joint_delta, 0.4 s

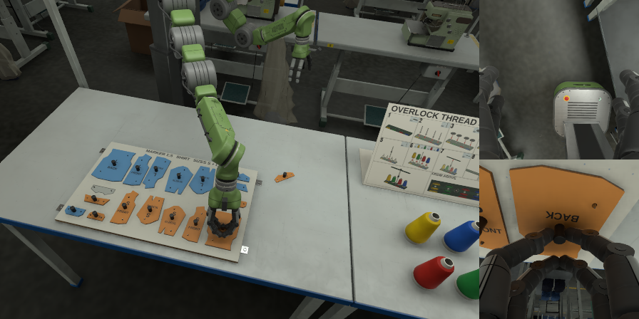R joints 39 58 8 23 147 80 89, 609 -674 39, 18 -35 -92, 86 51 -3, 9, tips 18 -11 147, 18 13 146, -18 6 147, -18 -6 147. L joints 0 -23 65 84 111 158 -159, 467 195 85, 18 0 -98, 0 -100 0, 126, tips 18 74 147, 18 -74 147, -18 -74 147, -18 74 147. Torso joints 698. Base. Camera 833 -1021 826, -31 58 -75, 85 53 6

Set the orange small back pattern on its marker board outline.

R500505494498502496502510t500493500i500507500m500508500r500492500 B500500500
